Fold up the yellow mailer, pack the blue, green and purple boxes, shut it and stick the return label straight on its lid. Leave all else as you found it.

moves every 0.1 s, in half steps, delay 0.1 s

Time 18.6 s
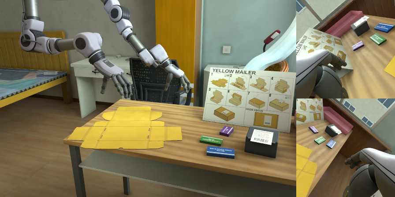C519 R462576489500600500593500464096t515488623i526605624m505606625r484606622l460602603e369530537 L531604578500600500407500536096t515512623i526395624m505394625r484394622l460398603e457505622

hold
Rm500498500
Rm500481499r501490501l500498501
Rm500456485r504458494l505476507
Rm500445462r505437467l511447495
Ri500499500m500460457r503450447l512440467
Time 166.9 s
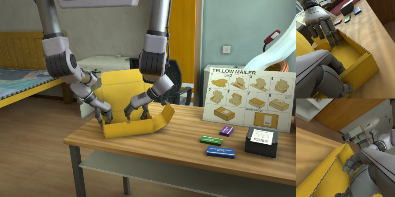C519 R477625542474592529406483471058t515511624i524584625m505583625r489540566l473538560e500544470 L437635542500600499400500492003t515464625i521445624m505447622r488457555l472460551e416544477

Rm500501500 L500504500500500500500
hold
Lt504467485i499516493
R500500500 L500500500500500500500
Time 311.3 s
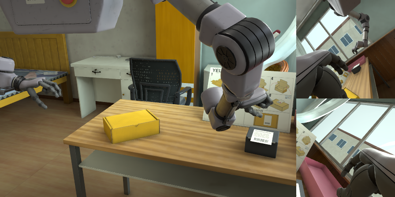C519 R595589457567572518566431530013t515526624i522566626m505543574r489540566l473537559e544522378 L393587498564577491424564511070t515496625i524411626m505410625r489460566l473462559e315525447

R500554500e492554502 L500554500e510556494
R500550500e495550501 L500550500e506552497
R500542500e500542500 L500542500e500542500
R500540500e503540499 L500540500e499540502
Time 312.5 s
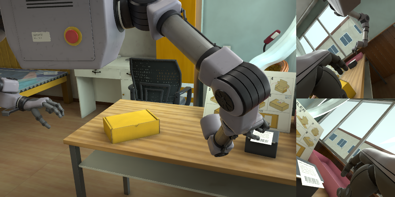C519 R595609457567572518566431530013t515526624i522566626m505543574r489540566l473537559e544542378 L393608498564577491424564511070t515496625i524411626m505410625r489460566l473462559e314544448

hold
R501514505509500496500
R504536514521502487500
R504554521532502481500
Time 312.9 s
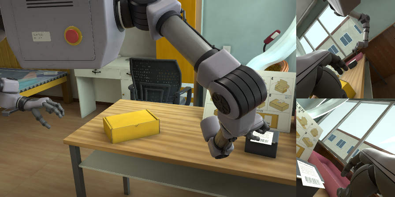C519 R596612458570568522563427525013t515526624i522566626m505543574r489540566l473537559e540548379 L393608498564577491424564511070t515496625i524411626m505410625r489460566l473462559e314544448

R505560524534500481500
R510556527533500482500
R517548535530500485500
R517536538522500490500
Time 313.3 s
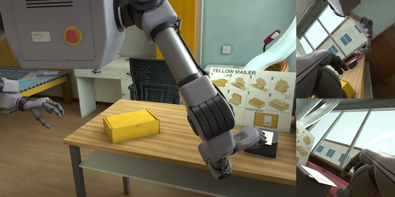C519 R598623465578550536552415505013t515526624i522566626m505543574r489540566l473537559e530565392 L393608498564577491424564511070t515496625i524411626m505410625r489460566l473462559e314544448

R516516532
R514504524
R512500519
R509500512
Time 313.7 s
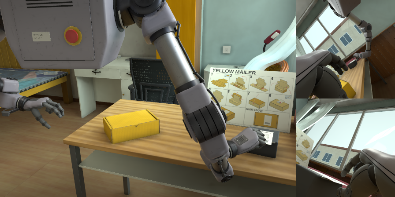C519 R601625471579547538551414502013t515526624i522566626m505543574r489540566l473537559e530569399 L393608498564577491424564511070t515496625i524411626m505410625r489460566l473462559e314544448

hold
R500500500
hold
hold
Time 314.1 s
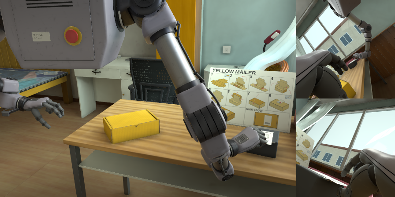C519 R602625472579548538551414502013t515526624i522566626m505543574r489540566l473537559e531569399 L393608498564577491424564511070t515496625i524411626m505410625r489460566l473462559e314544448

hold
Rt500502500i500497500
Rt500505500i499494500
hold
Rt500504500i499494500
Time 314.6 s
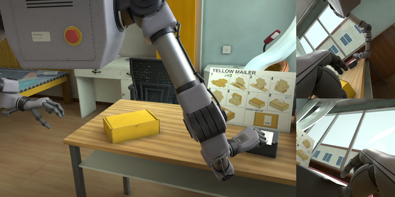C519 R602625472579548538551414502007t515530624i522561626m505543574r489540566l473537559e531569399 L393608498564577491424564511070t515496625i524411626m505410625r489460566l473462559e314544448

Rt500504500i499494500
Rt500504500i499494500
Rt500504500i499493499
Rt500504500i499494499
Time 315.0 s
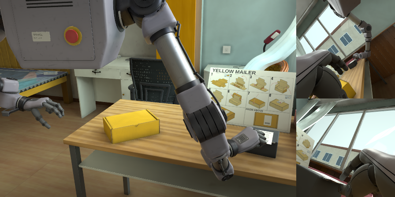C519 R602625472579548538551414502000t515535624i521554626m505543574r489540566l473537559e531569399 L393608498564577491424564511070t515496625i524411626m505410625r489460566l473462559e314544448

Rt500504500
Rt500505500
Rt500502499i500498499
Rt501505498i500493497m500500498r500501499l500500499
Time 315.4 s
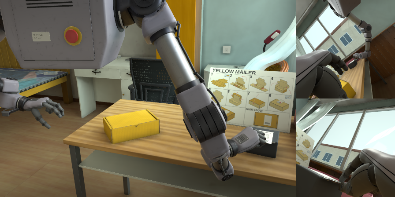C519 R602625472579548538551414502000t515538625i521552626m505543574r489540566l473537559e531569399 L393608498564577491424564511070t515496625i524411626m505410625r489460566l473462559e314544448

Rt501509496i499489495m500500497r500500497l500500497
Rt501510496i499489495m500500497r500500497
R498498499t501508497i499491496m500500497r500500497l500500497
R499490497496500502500t501504499i500495498m500500497r500500497l500500498
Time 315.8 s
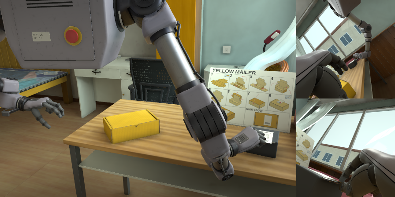C519 R602625472579547538551414502000t515539624i521550625m505543571r489540562l473537556e531569399 L393608498564577491424564511070t515496625i524411626m505410625r489460566l473462559e314544448

R499478497491500504500t501505499i499494498m500500497r500500497l500500498
R498458496483500509500t501506498i500493497m500500497r500500497l500500498
R499440495479500513500t501507498i500492497m500500497r500501497l500501498
R497420494476500514500t501507498m500500497l500501498
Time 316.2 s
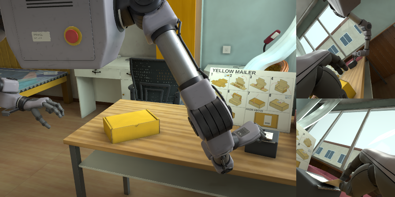C519 R601617471576556533556418511000t515539624i521549624m505543567r489540558l473538554e535562391 L392608498564577491424564511070t515496625i524411626m505410625r489460566l473462559e314544448

R497406494477500512500m500500497r500501498l500501498
R493406492480500511500t501508497i499492496m500501498r500501499
R494422490483500509500i499491496m500501498r500501499l500501499
R496456495491500504500t502509497m500501499r500501499
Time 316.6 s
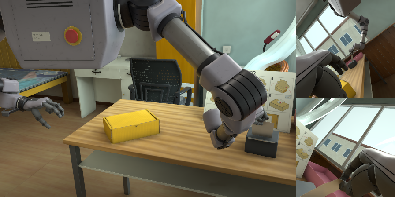C519 R600599469570567524563426523000t514540623i521549624m505544564r488542557l473539552e550542383 L393608498564577491424564511070t515496625i524411626m505410625r489460566l473462559e314544448

R498484499r500501499l500501499
hold
hold
hold
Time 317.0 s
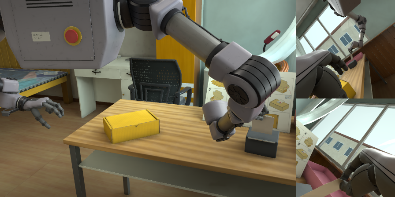C519 R600598468570568523563426524000t514540623i521549625m505545563r488543556l472540551e552540384 L392608498564577491424564511070t515496625i524411626m505410625r489460566l473462559e314544448

hold
R502498501
hold
hold
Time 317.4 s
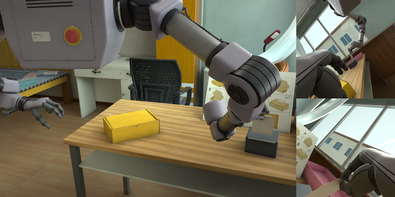C519 R600597469570567523563426523000t514540623i521549625m505545563r488543556l472540551e553539384 L393608498564577491424564511070t515496625i524411626m505410625r489460566l473462559e314544448

hold
R492500507500498500500
R449502535503488499500
R403502568508478498500 L501500498
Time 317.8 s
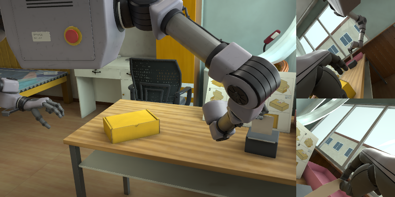C519 R597597471570567525562426525000t514540623i521549625m505545563r488543556l472540551e549543383 L393608498564577491424564511070t515496625i524411626m505410625r489460566l473462559e314544448

R373504588512474495500
R373504593514472496500
R375502592514470496500
R379502589511468497500
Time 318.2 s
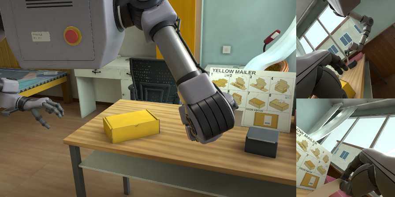C519 R571598491566562543554421529000t514540623i521549625m505545563r488543556l472540551e524563385 L393608498564577491424564511070t515496625i524411626m505410625r489460566l473462559e314544447

R393504577510472499500
R417502560510478499500
R455502534
hold
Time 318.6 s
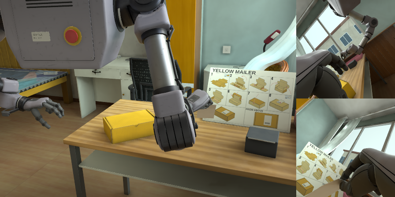C519 R553598504560558556549419532000t514540623i521549625m505545563r488543556l472540551e509571391 L393608498564577491424564511070t515496625i524411626m505410625r489460566l473462559e314544447

hold
R501500498500496500500
hold
hold
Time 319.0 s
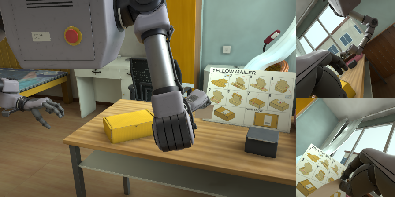C519 R553598504559558557548419533000t514540623i521549625m505545563r488543556l472540551e510571390 L393608498564577491424564511070t515496625i524411626m505410625r489460566l473462559e314544447

hold
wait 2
R498500499
hold
hold
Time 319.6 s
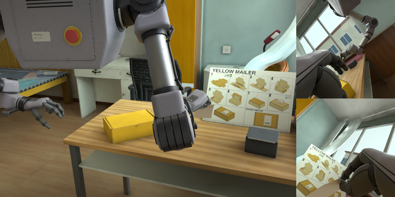C519 R553598504559558557548419533000t514540623i521549625m505545563r488543556l472540551e510571390 L393608498564577491424564511070t515496625i524411626m505410625r489460566l473462559e314544447

hold
B500500501
B500503508
B498508520
Rt503508497i499490496 B495514535
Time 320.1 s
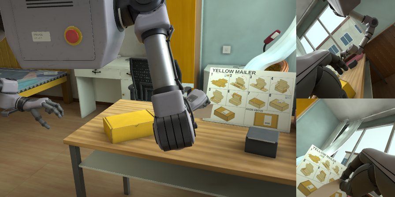C519 R550598507557558558547419534000t514540623i521549625m505545563r488543556l472540551e510571392 L391608497564577493424564509070t515496625i524411626m505410625r489460566l473462559e313544444

B492519549
B491523560
B490525568
B489527574
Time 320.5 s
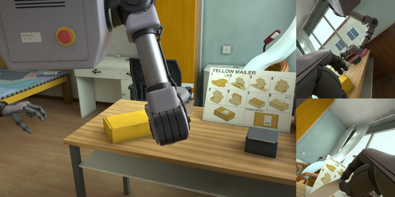C519 R527598522547558567541419541000t515539623i520548625m505545563r488543556l472540551e507571402 L371608485564577503423564497070t515496625i524411626m505410625r489460566l473462559e304544421

B488528575
B488528575
B489526569
B490523562
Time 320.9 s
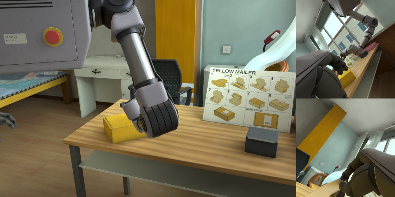C519 R494598535532558575531419549000t515539623i520548625m505545563r488543556l472540551e500571414 L350608466562577517426564480070t515496625i524411626m505410625r489460566l473462559e298544389

B492519551
B495514538
R503500502500500500500 B497509524
hold
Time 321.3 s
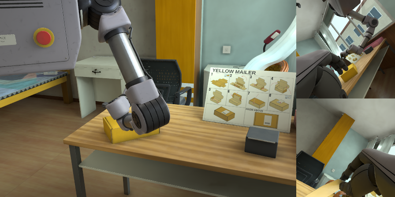C519 R475598539522558579525419553000t515539623i520548625m505545563r488543556l472540551e496571419 L340608453559577524429564472070t515496625i524411626m505410625r489460566l473462559e298544370

hold
hold
hold
hold
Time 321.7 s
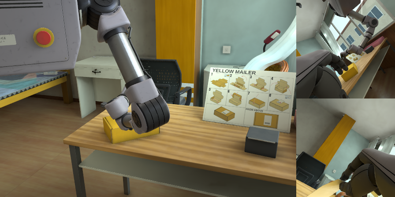C519 R476598539522558579525419553000t515539623i520548625m505545563r488543556l472540551e496571419 L341608453560577524429564472070t515496625i524411626m505410625r489460566l473462559e298544370

hold
hold
R502528492513500505500
R504556481522498510500
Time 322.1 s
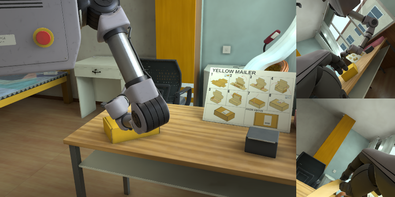C519 R476600539522555580526417550000t515539623i520548625m505545563r488543556l472540551e496571420 L340608453559577524429564472070t515496625i524411626m505410625r489460566l473462559e298544370

R508568470520496509500
R513564466
R515562467500500500500
R512556472492500498500
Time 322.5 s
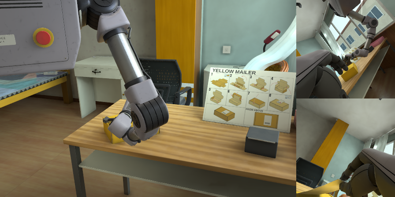C519 R478613532519549585529414543000t515539623i520548625m505545563r488543556l472540551e495571420 L340608453559577524429564472070t515496625i524411626m505410625r489460566l473462559e298544370

R508544482483500493500
R506532490475500490500
R503522495472500488500
R500512496474500489500
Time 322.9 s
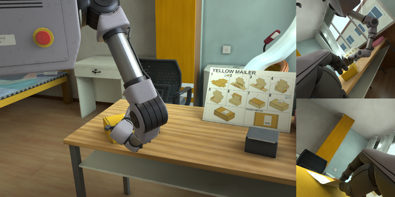C519 R479621529522560577524420555000t515539623i521548625m505545563r488543556l472540551e495571418 L340608453559577524429564472070t515496625i524411626m505410625r489460566l473462559e298544370

R499504497485500494500
Rt503510497
R500502500498500499500
hold
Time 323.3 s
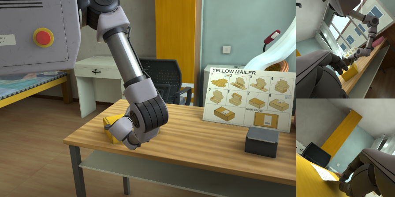C519 R479622529524564573521423560000t515539624i521548625m505545563r488543556l472540551e495570417 L340608453560577524429564472070t515496625i524411626m505410625r489460566l473462559e298544370

hold
R499498506487500495500t503508498i500493497
R500496512474500489500t501503499i500498499
R500494516461502484500t500499500i500501500
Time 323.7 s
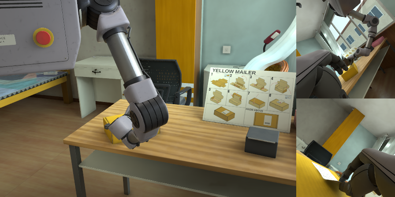C519 R479622530526569567519428567000t515538624i521549625m505545563r488543556l472540551e495570416 L340608453560577524429564471070t515496625i524411626m505410625r489460566l473462559e298544370

R498494515455502481500
R495494516450500478500t500499500i500501500
R494496518449500477500i500501500
R495498520447500476500t500498500i500503500
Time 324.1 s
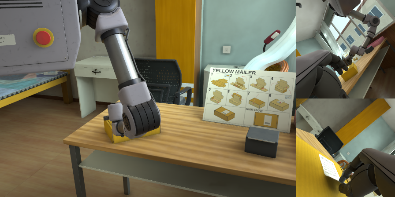C519 R479621532537584540511453588000t514535624i521551625m505545563r488543556l472540551e486574417 L340608453560577524429564471070t515496625i524411626m505410625r489460566l473462559e298544370

R493500519447500476500t501494500i501510500m500499503r500499503l500499502
R494502518447500476500t502490499i502516499m500499507r500499505l501498505
R494502518450500478500t502486499i502518500m500498507r500499505l501498505
R495504516455500481500t502486499i501510501m500500506r500499506l500499505
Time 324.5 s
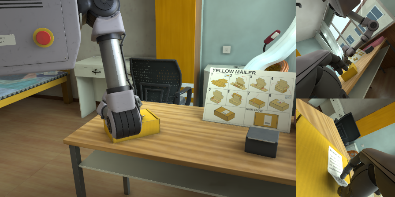C519 R479622535550586509505486599014t515525624i522566624m505543569r488542560l473538555e473581428 L340608453559577524429564471070t515496625i524411626m505410625r489460566l473462559e298544370

R496506511465502484500t501489499m500500504r500499505l500500504
R498506503478502490500i500499501m500501503r500499504
R500506500t500497500
R502508497t500508501i500494499
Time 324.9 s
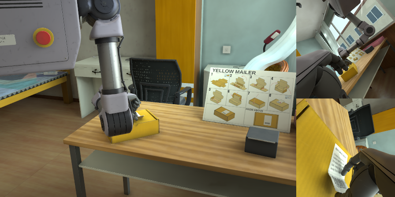C519 R478622536556582495505503600026t516515623i522569626m505544573r489540565l473538559e469583436 L340608454559577524429564472070t515496625i524411626m505410625r489460566l473462559e298544370

Rt500521498i499485495m500500498r500500498l500500498
Rt501530494i498476491m500500497r500500497
Rt501524493m500500497r500500497l500500497
R500500500t500508498i499495499m500500497r500500497
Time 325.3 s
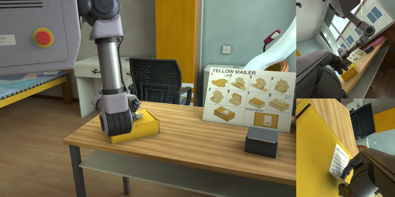C519 R478623535556582495505503600000t516540620i521551620m505544571r489540563l473538557e469583435 L340608453559577524429564471070t515496625i524411626m505410625r489460566l473462559e298544370

Rt500495503i500504503m500500497r500500497l500500498
Rt500497502i500502502m500500499r500500499l500500499
R502500497t500500499i500499499m500500502r500500502l500500501
R501502494i500498498
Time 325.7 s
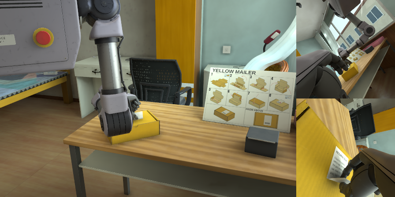C519 R478623535557582495505503600000t516538621i521553622m505544569r489540561l473538555e469583435 L340608453559577524429564472070t515496625i524411626m505410625r489460566l473462559e298544370

R501500494t500500499i500499498
R500500493i500501499
R500498493t500499500i500502500
R500498493t500495501i500504501
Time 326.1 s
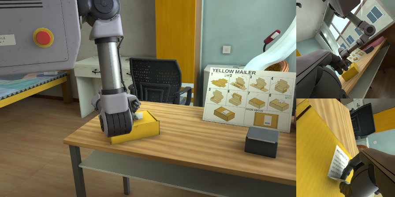C519 R479623534557582495505503600000t516538620i521553620m505544571r489540563l473538556e469583434 L340608453560577524429564472070t515496625i524411626m505410625r489460566l473462559e298544370

R500500493t500483503i501514504m500500502r500500501l500500502
R500500493t500474504i502520505r500500502
R501500494t500468502i502523504m500500502r500500503l500500502
R501500494t499477500i502524502m500500502
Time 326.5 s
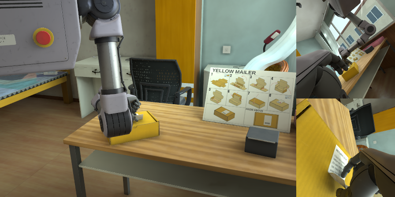C519 R479622533557582495505503600027t516513624i522567624m505544573r489540565l473538558e469582432 L340608453560577524429564472070t515496625i524411626m505410625r489460566l473462559e298544370

Rt499494500i502523501l500500501
R499500497t499504501i502521501
R499490497i502518500
R498486499
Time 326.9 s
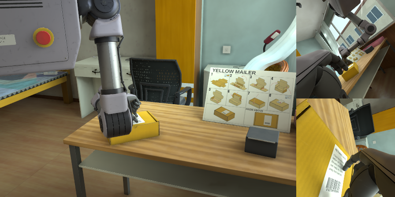C519 R479621532556582495505503600045t515508624i525591625m505544574r489540566l473538559e468582432 L340608453560577524429564472070t515496625i524411626m505410625r489460566l473462559e298544370

R500488500i500499500
Ri499491501
Ri499490501
Ri499493500
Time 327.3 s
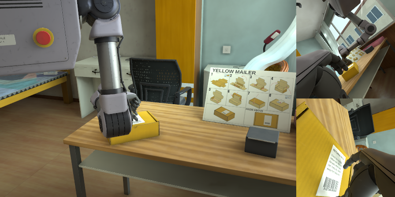C519 R479620532556582495505503600041t515509625i524587626m505544574r489540566l473538559e468582432 L340608453559577524429564472070t515496625i524411626m505410625r489460566l473462559e298544370

hold
hold
R495498501510504503500
R487496502521508508500
R484500504520508509500
